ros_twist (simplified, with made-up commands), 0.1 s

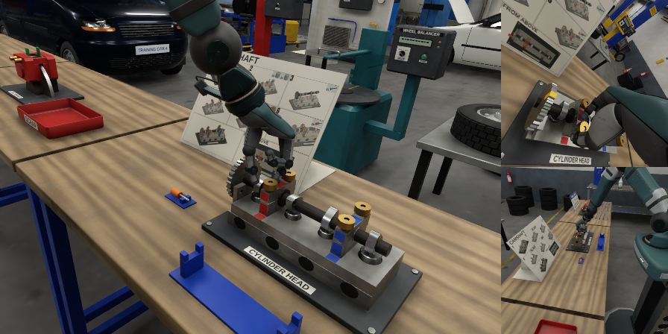R 452 -405 980, -16 -9 -98, 84 -53 -9, 16, tips 15 25 124, 15 68 125, 6 44 74. Base. Camera -38 -678 1279, 76 48 -45, 56 -82 7

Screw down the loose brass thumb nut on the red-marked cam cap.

twist: {linear: {x: -0.010, y: -0.022, z: -0.008}, angular: {x: -0.32, y: 0.05, z: 0.41}}
gripper: {position: 0.020}
thumb: {thumb_x: 0.000, thumb_y: 0.000, thumb_z: 0.000}
index: {index_x: 0.000, index_y: 0.000, index_z: 0.000}
middle: {middle_x: 0.000, middle_y: 0.000, middle_z: 0.000}
cmd_vel: {linear: {x: 0.000, y: 0.000}, angular: {z: 0.00}}
